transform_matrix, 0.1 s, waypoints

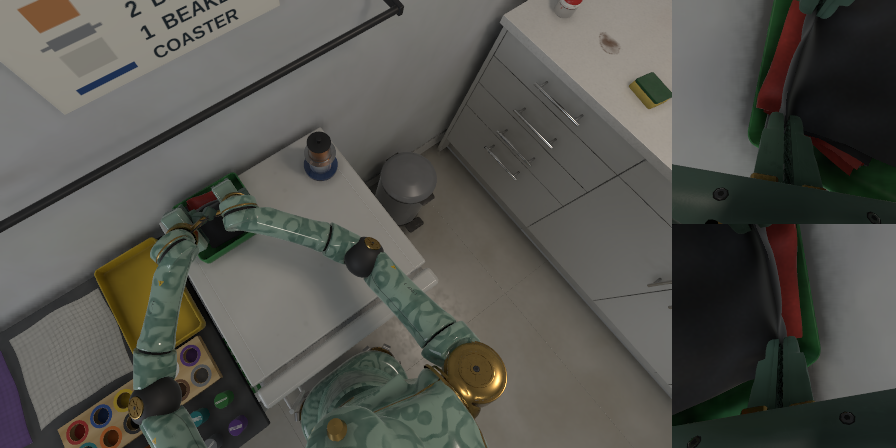R 763 -47 922, 64 3 -77, 77 -1 64, 2. L 764 54 925, 63 -22 -75, -76 0 -64, 3. Base. Camera 307 -72 1795, 25 -18 -95, -58 -82 0
right matrix: -0.015 0.766 0.643 0.763 0.999 -0.008 0.033 -0.047 0.031 0.643 -0.765 0.922; gripper: 0.002
left matrix: -0.142 -0.764 0.629 0.764 -0.975 0.000 -0.220 0.054 0.168 -0.645 -0.746 0.925; gripper: 0.003
base: 0.000 0.000 0.000

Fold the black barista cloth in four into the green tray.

right matrix: -0.015 0.770 0.637 0.770 0.999 -0.009 0.035 -0.047 0.033 0.638 -0.770 0.913; gripper: 0.000
left matrix: -0.150 -0.747 0.648 0.771 -0.976 0.008 -0.217 0.054 0.157 -0.665 -0.730 0.917; gripper: 0.000
